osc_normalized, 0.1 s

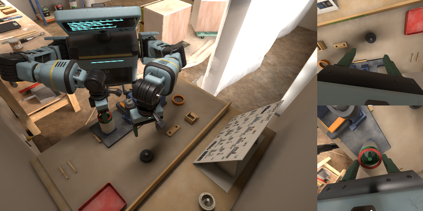R 455 -35 161, 0 0 -100, 98 19 0, 67. L 628 143 235, 0 1 -100, 19 -98 -1, 79. Base. Camera 1036 79 835, -65 17 -74, 20 98 5

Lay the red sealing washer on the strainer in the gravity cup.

[0.001, 0.000, -0.036, 0.000, 0.000, 0.000, -0.19, 0.000, 0.000, 0.000, 0.000, 0.000, 0.000, -0.44, 0.000, 0.000, 0.000]
